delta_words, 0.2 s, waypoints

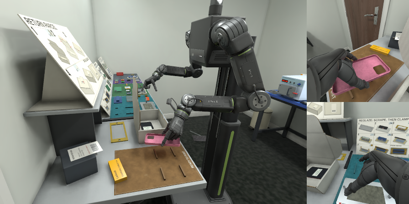R -24 316 1080, 3 74 -67, -100 0 -4, 61, tips 13 -11 103, 13 89 104, 5 37 63, -8 34 56, -18 33 50. L 51 398 602, -57 82 1, 5 2 100, 48, tips 13 1 104, 13 -83 106, 5 -37 53, -8 -35 47, -18 -35 42. Base. Camera 1326, 1 35 94, 100 -2 0

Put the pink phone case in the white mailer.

R near 1 tipaway 0 open 1t500500500i501500500m500500500r500500500l500500500 L up 27 away 21 cw 20 close 16t500491501i500508502m500500500r500501501l500500500 B500500500
